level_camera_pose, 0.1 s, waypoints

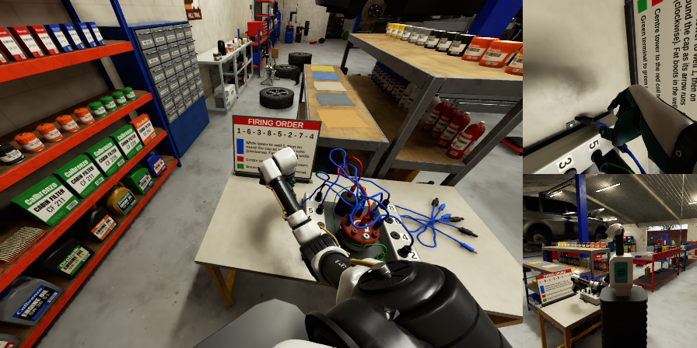R 128 596 516, 48 84 -26, -34 45 83, 20, tips 15 22 124, 15 71 125, 6 44 74, -10 41 66, -21 39 59. Base. Head -30 42. Camera 725, 0 67 74, 100 0 0
R532649379548584474466545583020t500500500i500500500m500500500r500500500l500500500 B500500500 E500500

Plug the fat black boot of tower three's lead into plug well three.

R535657379546584471465547581021t500499500i500501500m500500499r500499500l499500499 E501500
